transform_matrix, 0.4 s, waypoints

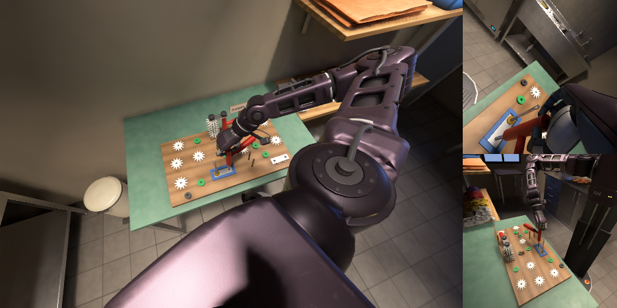R 329 -216 190, 6 -5 -100, 28 96 -3, 8, tips 14 25 90, 15 53 93, 5 38 53, -9 36 47, -18 35 43. Base. Head -39 62. Camera 100 -44 711, 37 -30 -88, -64 -77 0
matrix: -0.959 0.279 0.058 0.329 0.276 0.960 -0.047 -0.216 -0.069 -0.029 -0.997 0.190; gripper: 0.008; thumb: 0.014 0.025 0.090; index: 0.015 0.053 0.093; middle: 0.005 0.038 0.053; ring: -0.009 0.036 0.047; little: -0.018 0.035 0.043
base: 0.000 0.000 0.000
head: -0.688 1.075

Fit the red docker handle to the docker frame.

matrix: -0.845 0.500 -0.189 0.328 0.496 0.865 0.073 -0.215 0.200 -0.032 -0.979 0.160; gripper: 0.000; thumb: 0.014 0.030 0.088; index: 0.016 0.045 0.089; middle: 0.005 0.038 0.052
base: 0.000 0.000 0.001
